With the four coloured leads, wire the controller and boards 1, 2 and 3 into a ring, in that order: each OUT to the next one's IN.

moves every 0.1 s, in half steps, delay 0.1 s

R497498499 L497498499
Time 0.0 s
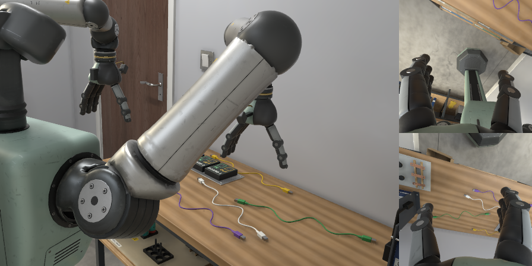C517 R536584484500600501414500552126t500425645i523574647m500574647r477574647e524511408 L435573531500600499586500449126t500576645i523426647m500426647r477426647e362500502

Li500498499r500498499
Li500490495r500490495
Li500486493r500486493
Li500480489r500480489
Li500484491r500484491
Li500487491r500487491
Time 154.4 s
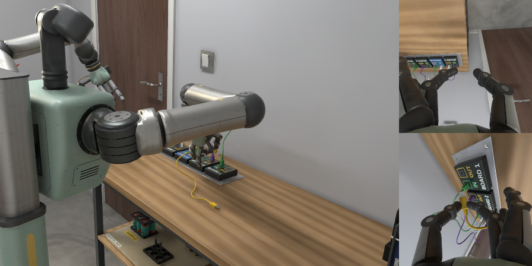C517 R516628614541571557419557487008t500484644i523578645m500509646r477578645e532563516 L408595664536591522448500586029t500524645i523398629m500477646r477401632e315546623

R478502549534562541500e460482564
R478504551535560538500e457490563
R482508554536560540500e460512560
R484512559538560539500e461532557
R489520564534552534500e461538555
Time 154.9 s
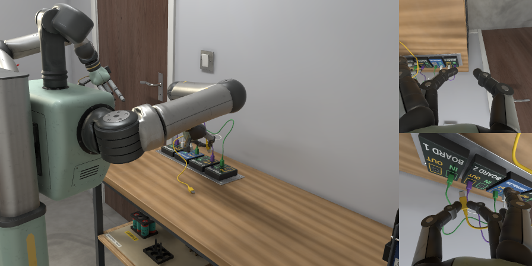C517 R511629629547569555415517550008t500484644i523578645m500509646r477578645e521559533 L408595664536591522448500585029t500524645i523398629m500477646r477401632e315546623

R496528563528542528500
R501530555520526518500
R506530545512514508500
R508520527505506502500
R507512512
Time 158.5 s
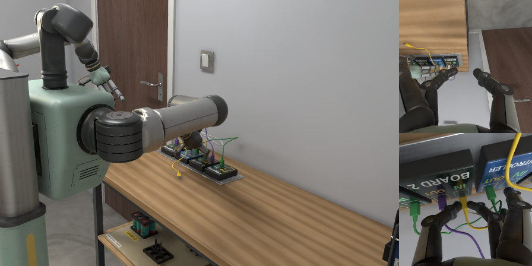C517 R511644647551567554437485577008t500484644i523578645m500510646r477578645e510574546 L408595664536591522448500586029t500524645i523398629m500477646r477401632e315546623

hold
R501512497
R501520497
R501522497
R501526497498498501500
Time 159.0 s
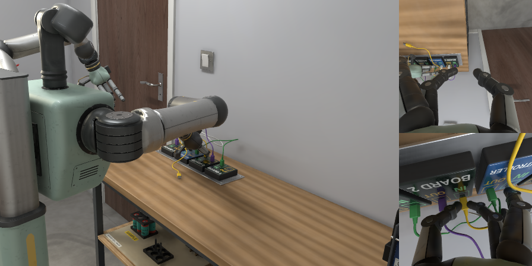C517 R511645647551567554437485577008t500485643i523578645m500510646r477578645e510574546 L408595664536590522448500586029t500524645i523398629m500477646r477401632e315546623

R502526499494496507500
R504524499493496509500
R504518499501504504500e497504503
R501520497508508499500
R499522498506504493500
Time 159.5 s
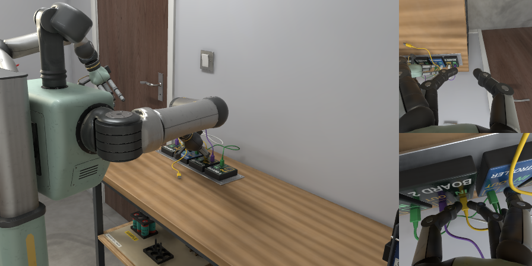C517 R511646647550568554438483577007t500485643i523578645m500510646r477579644e511575546 L408595664536590522448500586029t500524645i523398629m500477646r477401632e315545623

R499524498498498490500
R502524499492494496500
R502524499491492503500
R502522499494496507500
R502518499498502507500
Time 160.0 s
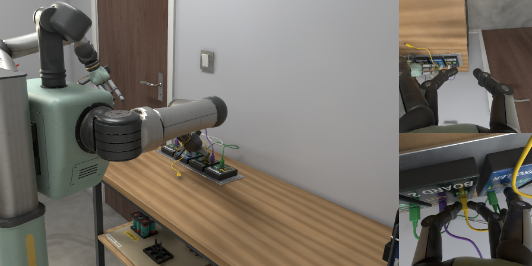C517 R511647647551566555436486575007t500485643i523578645m500510646r477579644e510575546 L408595664536590522448500586029t500524645i523398629m500477646r477401632e315545623

R501508497
R499500498496502501500
R499498498497500499500
hold
hold
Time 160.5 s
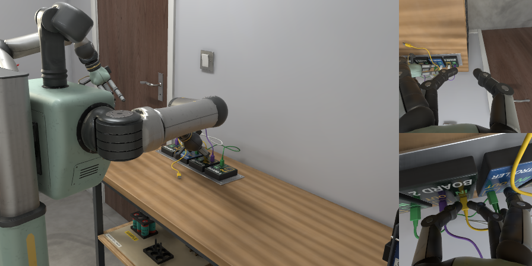C517 R511646647551567554437486576007t500485643i523578645m500510646r477579644e510574546 L408595665536591522448500585029t500524645i523398629m500477646r477401632e315545623

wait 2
R499500498t500534479m500452459r500499501
Rt500526486i500506497m500462472r500506498
Rt500509497i500514492m500486492r500516491
R499502498t500496501i500519489m500507500r500518488
R501502497t500494502i500517489m500510501r500517488
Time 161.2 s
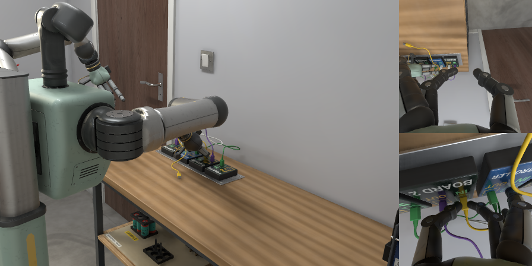C517 R511646647551567554437486576008t500485643i523583643m500511646r477584642e510574546 L408595664536591522448500586029t500524645i523398629m500477646r477401632e315545623

Rt500493502i500513490m500510501r500512491
R501498497r500509493
R500496494t500497501m500502501r500508494
R495492493i500504496m500499500r500507493
R493486492r500507493
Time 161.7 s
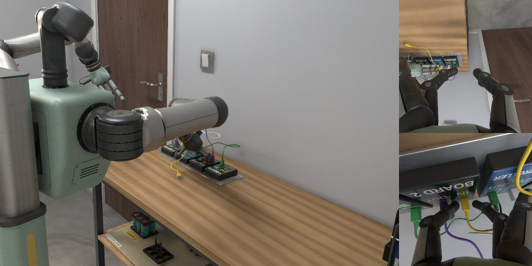C517 R511647647551567554437486577024t500479645i523599632m500521647r477599632e511574546 L408595665536591522448500586029t500524645i523398629m500477646r477401632e315545623

R486476484t500500499i500503497r500506494
R480466475t500499500m500501500r500509492
R478454470498498501500t500497500i500502498m500503500
R479448467494496500500t500497500r500505495e502462493
R479442467484488502500r500499501e496434495
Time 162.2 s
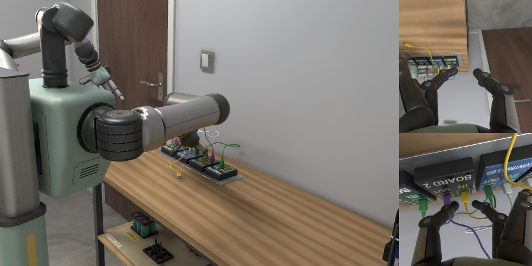C517 R507640642550568553437487576025t500478645i523599633m500521647r477605627e512571545 L408595664536591522448500586029t500524645i523398629m500477646r477401632e315545623

R479440465474482503500r500497503e491416493
R477448462463474505500i500503498r500497503e484408491
R474460458456468508500r500497502e477408489
R473474455455464510500i500504496r500498501e472416489
R473486455455462512500i500503497e474436493
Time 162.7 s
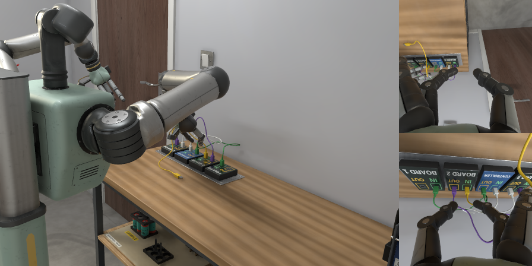C517 R500627633538583542423503564030t500475645i523599632m500523647r477602630e509549542 L408595664536591522448500586029t500524645i523398629m500477646r477401632e315546623

R473498455458460513500r500502499e475454496
R473506455461458516500r500501500e483474500
R469516452462458518500r500502499e492496503
R469526452465458521500e497510510
R473538455471464519500
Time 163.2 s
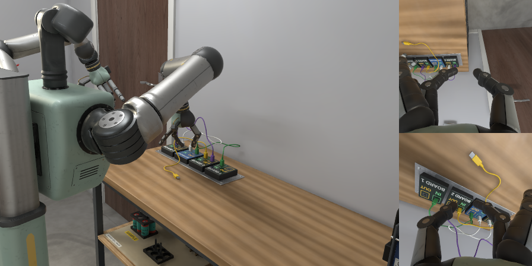C517 R491627621514598517404509527030t500475645i523602629m500523647r477602629e504538540 L408595664536591522448500586029t500524645i523398629m500477646r477401632e315546623

R477544460478472517500
R479544467485480512500
R487540475492490507500
R493530486497496503500
R497520492
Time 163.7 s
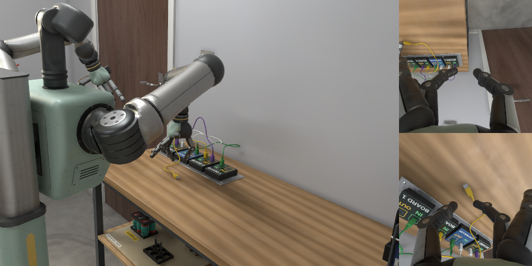C517 R485638611499600500400499502030t500475645i523602629m500523647r477603629e506543542 L408595664536591522448500586029t500524645i523398629m500477646r477401632e315546623

hold
hold
R501498497
hold
R499500498500498500500
R496502501500488500500
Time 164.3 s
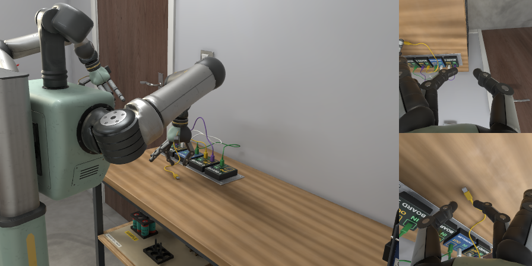C517 R485641611498600500400498502030t500475645i523602629m500523647r477603629e506545543 L408595664536591522448500586029t500524645i523398629m500477646r477401632e315546623

R493506505500476500500
R490512508502460499500
R489518510502450499500
R489520510500454500500
R490524508500466500500
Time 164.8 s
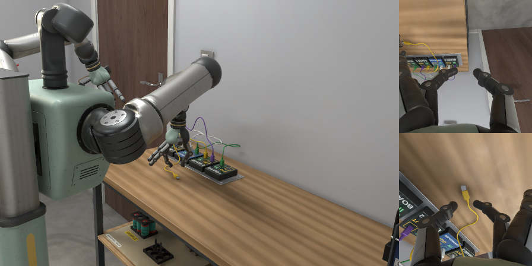C517 R483644613499600500404499474030t500475645i523602629m500523647r477603629e503545546 L408595664536591522448500586029t500524645i523398629m500477646r477401632e315546623

R495530504500480500500
R499534498
R501534497e496516508
R501530497
R499520496
